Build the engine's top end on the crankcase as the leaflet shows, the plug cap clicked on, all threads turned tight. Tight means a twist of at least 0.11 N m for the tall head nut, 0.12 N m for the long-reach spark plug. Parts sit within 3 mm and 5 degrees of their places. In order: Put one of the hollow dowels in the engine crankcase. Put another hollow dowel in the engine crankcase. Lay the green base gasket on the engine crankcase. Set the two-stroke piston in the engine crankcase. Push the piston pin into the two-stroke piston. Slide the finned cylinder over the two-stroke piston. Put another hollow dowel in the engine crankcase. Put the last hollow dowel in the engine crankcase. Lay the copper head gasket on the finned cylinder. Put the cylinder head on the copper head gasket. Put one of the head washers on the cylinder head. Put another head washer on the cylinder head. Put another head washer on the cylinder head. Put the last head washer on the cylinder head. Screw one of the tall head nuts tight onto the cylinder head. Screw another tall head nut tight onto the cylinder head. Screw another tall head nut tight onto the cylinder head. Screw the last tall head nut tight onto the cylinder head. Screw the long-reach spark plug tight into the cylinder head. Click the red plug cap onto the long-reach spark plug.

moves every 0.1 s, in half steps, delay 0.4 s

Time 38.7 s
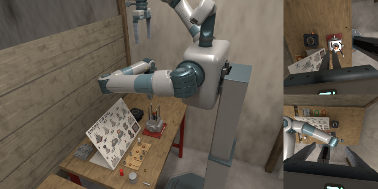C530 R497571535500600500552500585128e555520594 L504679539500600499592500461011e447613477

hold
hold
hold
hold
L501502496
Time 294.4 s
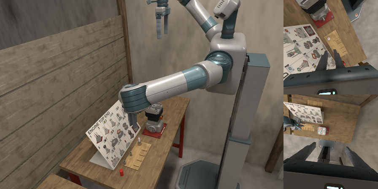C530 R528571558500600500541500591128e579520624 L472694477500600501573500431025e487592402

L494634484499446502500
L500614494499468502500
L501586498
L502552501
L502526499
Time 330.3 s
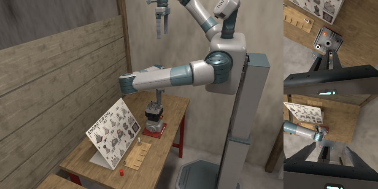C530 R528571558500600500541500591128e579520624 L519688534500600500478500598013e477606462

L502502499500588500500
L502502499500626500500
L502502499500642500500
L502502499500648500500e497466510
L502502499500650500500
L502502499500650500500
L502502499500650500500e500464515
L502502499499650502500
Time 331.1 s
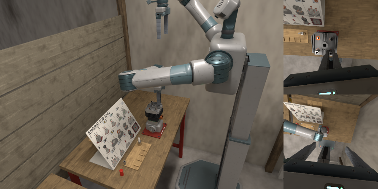C530 R529571558500600500541500591128e579520624 L519688534500600500531500595013e476603464

L502502499499650502500
L502502499499650502500e500464515
L501502498500650500500
L501502498500650500500
L501502498500648500500e504468516
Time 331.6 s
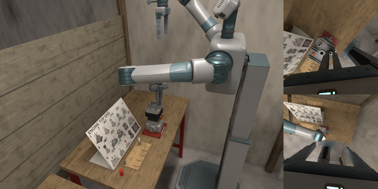C530 R528571558500600500541500591128e579520624 L519688535500600500593500536013e476596466

L501502498499650502500
L501502498499650502500
L501502498499650502500
L501502498499650502500e504468516
L501502498499650502500
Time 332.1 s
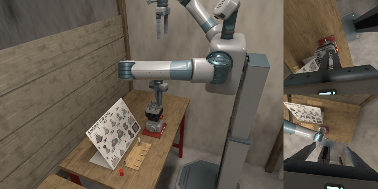C530 R529571558500600500541500591128e579520624 L519688535500600500581500441013e476590468

L501502498499650502500
L501502498499650502500
L501502498499642502500
L501502498499606502500e506476516
hold
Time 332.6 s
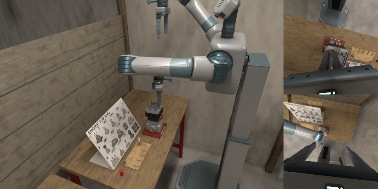C530 R529571558500600500541500591128e579520624 L519688534500600500485500401013e476584471

hold
hold
hold
L501500498500504500500
hold
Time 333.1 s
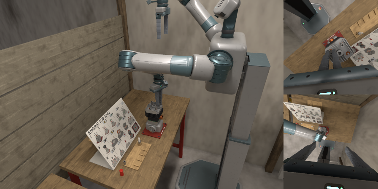C530 R529571558500600500541500591128e579520624 L519688534500600500420500440013e477579473

hold
hold
L501500498500502500511
hold
hold
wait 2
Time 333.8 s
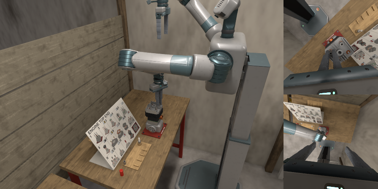C530 R529571558500600500541500591128e579520624 L519688534500600500416500446014e477579474

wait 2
L502482499500498500500
L501460496500492500500
L489434480500476500500
L472424459500458500500
L451448430500444500500
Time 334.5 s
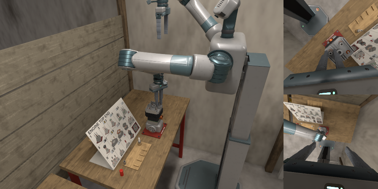C530 R529571558500600500541500591128e579520624 L519688534500600500415500447025e477578473

L434486404500436500500e492488375
L421522388500432500500e492512359
L417542383500430500500e497528356
L417548383500430500500e503532357
L417552383500430500500e511542360
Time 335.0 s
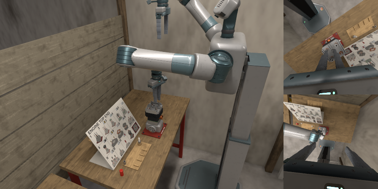C530 R529571558500600500541500591128e579520624 L515677530500600500426500433025e477571465

L417552383500430500500e519562352
L415554380500430500500e527566352
L415554380499430502500
L413554380498428501500
L415554380498430501500
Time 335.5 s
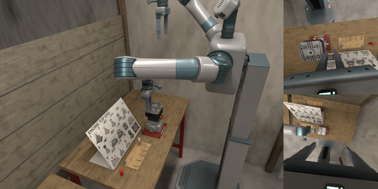C530 R528571558500600500541500591128e579520624 L498684506500600501468501405025e477575437

L417554383500430500500
Re496502499 L417552383499430502500e547548399
L415554382499430502500e545542413
L417556383499430502500
L418562387499430502500
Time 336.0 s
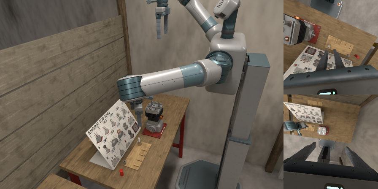C530 R528571558500600500541500591128e579520624 L481695483500600500514500401025e483586411

L426578396500430500500
L432596408499430502500
L448612427499432502500
L465620448499436502500
L479606471499448502500e490550526
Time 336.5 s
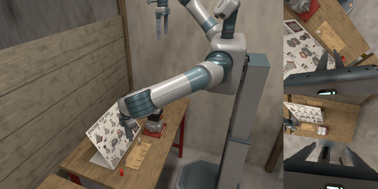C530 R528571558500600500541500591128e579520624 L467704463500600500554500416025e492594394

L492584485499462502500
L498552493
L501528498
hold
hold
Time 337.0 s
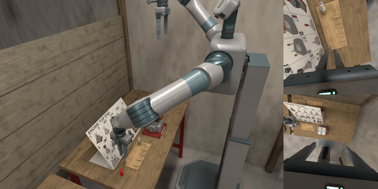C530 R528571558500600500541500591128e579520624 L456726449501600500586499449025e493604394

hold
hold
hold
hold
L503500503
hold
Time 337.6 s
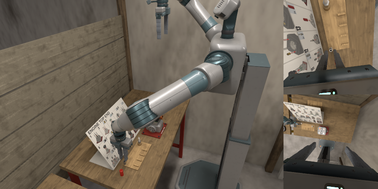C530 R528571558500600500541500591128e579520624 L456731448500600500589500455025e492607396

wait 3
L504518501
L504536501
L504548499
L502546501
L502532501
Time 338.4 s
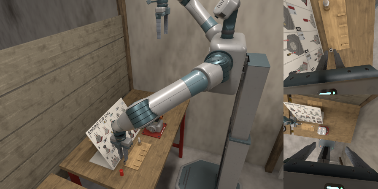C530 R528571558500600500541500591128e579520624 L456731449500600500589500455025e492607396

hold
L502508501
hold
L502502501
L502500501500500500475
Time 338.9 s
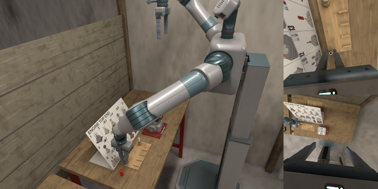C530 R528571558500600500541500591128e579520624 L456738449500600500589500455025e491611399

hold
hold
hold
hold
hold
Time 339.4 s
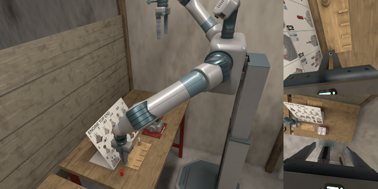C530 R528571558500600500541500591128e579520624 L456739449500600500589500455013e491612400

L502480501
L504456501
L506420508
L512392516e506438471
L523376538
L536374558500496500500
L547388578500470500500
L555406592500438500500
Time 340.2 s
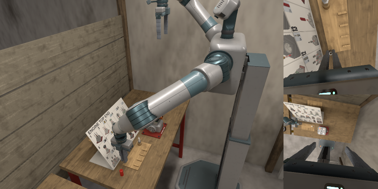C530 R528571558500600500541500591128e579520624 L457734449500600500589500455013e492609397

L561424600501406498500e487510523
L563436607501388498500e491548524
L563444607501380498500e494576529
L562448605500376500500e490572537
L559448602500376500500e483558551
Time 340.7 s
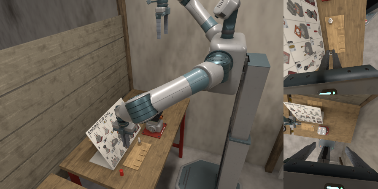C530 R528571558500600500541500591128e578520624 L461713458499600500592501461013e492598394

L560448602502376501500e476538564
L560448604502376501500e471526575
L562448605500374500500e466518584
L564448605500372500500e465514594
L563448607500370500500e467516603
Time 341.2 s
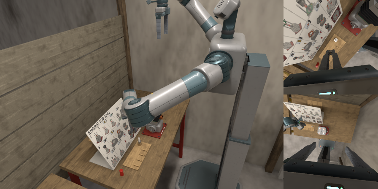C530 R528571558500600500541500591128e579520624 L474700480500600500591500540013e490609401

L563448607500370500500e470514608
L565448608500370500500e472514613
L565450608500370500500e476514620
L565458608500372500500
L560472598502378501500
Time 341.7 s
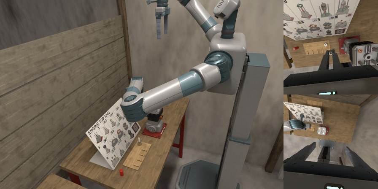C530 R528571558500600500541500591128e578520624 L485690501500600500532500595013e483613417

L544500573502400501500
L527522543502426501500
L514526518500456500500
L507518506
hold
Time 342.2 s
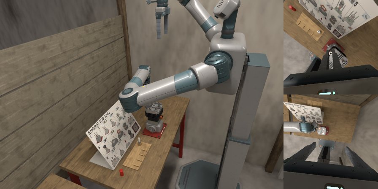C530 R528571558500600500541500591128e579520624 L496681522500600500450500586013e479616439

hold
hold
hold
hold
hold
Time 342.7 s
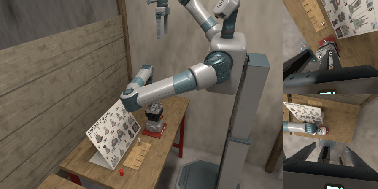C530 R528571558500600500541500591128e579520624 L500684527500600500425500566013e479620445

L501502498
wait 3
L502504499
L502506499
L502510499
L502514499
L502516499
L502514499502508501500
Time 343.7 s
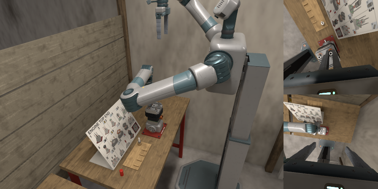C530 R528571558500600500541500591128e579520624 L499684527500600500424500565013e479621445

L502510499500544500500
L502506501500588500500e494478500
L502506501500624500500
L502506501500642500500
L502506501500650500500
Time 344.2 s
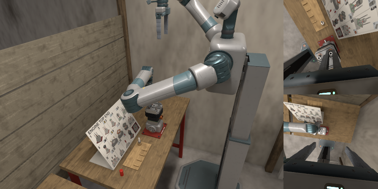C530 R528571558500600500541500591128e579520624 L500687527500600500425500566013e480622445

L502506501500652500500e491468504
L502506501500654500500
L502506501499654502500
L502506499499654502500
L502506499499654502500e494468507
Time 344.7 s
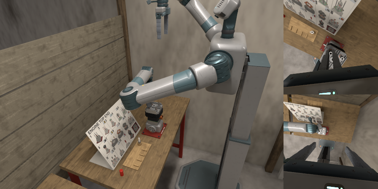C530 R529571558500600500541500591128e578520624 L499687527500600500487500599013e479617445

L502506499500654500500
L502506499498654499500
L502506499498654501500
L502506499499654502500
L502506499499654502500e495472509
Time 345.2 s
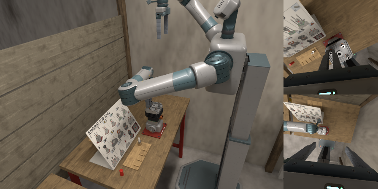C530 R529571558500600500541500591128e579520624 L500687527500600500577500564013e477611446

L502506499499654502500
L502506499498654501500
L503506497498654501500
L503506497498652501500
L503506497500652500500e498474508
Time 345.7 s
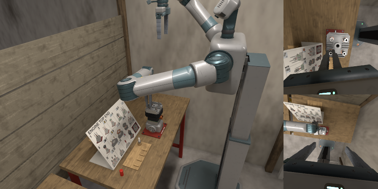C530 R529571558500600500541500591128e578520624 L500687527500600501595500469013e476606447

L503506497500654500500
L501506496500654500500
L501506498498654501500
L501506498498654501500e497474510
L501506498499654502500
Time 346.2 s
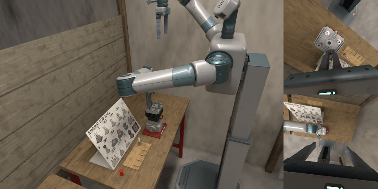C530 R529571558500600500541500591128e579520624 L500687527500600500524500403013e475601448

L501506498499654502500
L501506498499654502500
L501506498499646502500
L501506498499608502500
L501506498500564500510
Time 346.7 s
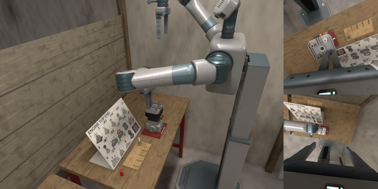C530 R529571558500600500541500591128e578520624 L500687527500600500431500428013e475596449

L502506499500530500500
hold
hold
hold
hold
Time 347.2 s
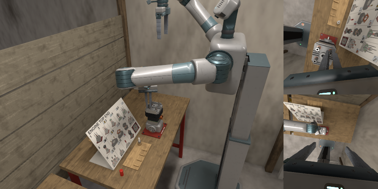C530 R529571558500600500541500591128e578520624 L500687527500600500400500503023e475593450

hold
hold
L500500500500454500500e500502500
L502500501500408500500
L502500499500370500500
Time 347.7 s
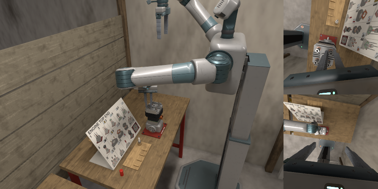C530 R529571558500600500541500591128e579520624 L500687527500600500400500508023e475593450

L502500499500356500500e501518496
L502500499500350500500
L502502499500348500500
L502502499500346500500
L502500501502346501500e502524492
L500500500500346500500
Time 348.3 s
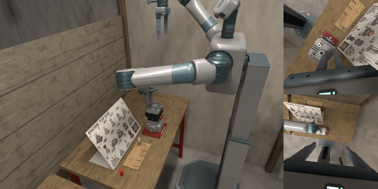C530 R529571558500600500541500591128e579520624 L500687527500600500411500455023e475595450

L502500501502346501500
L502502501500346500500e502522494
L502502499502344501500
L502500499500346500500
L502500499500346500500
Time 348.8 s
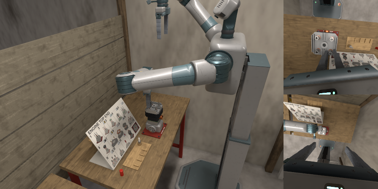C530 R528571558500600500541500591128e579520624 L500687527500600500491500400023e475599448

L502500501500346500500
L502502501502346501500e504526493
L502502501502346501500
L502500499502346501500
L502500499500346500500
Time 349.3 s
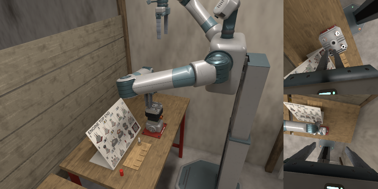C530 R528571558500600500541500591128e579520624 L500687527500600500580500440023e476604447

L502500499500346500500e505526497
L502500501500346500500
L502500501500346500500
L502502501500346500500
L502500501500344500500
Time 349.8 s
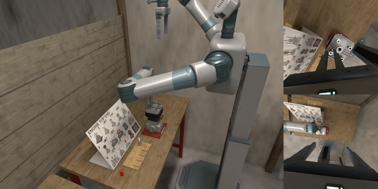C530 R528571558500600500541500591128e579520624 L500687527500600500593500537023e477610446

L502502499500344500500e509532498
L502500499499352502500
L502502499499392502500
L502502499499436502500
hold
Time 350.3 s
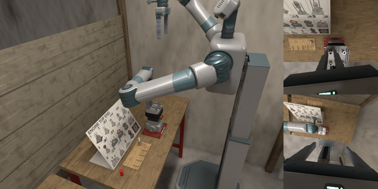C530 R528571558500600500541500591128e579520624 L500687527500600500517500599023e478616445

hold
hold
L502500501500500500477
hold
hold
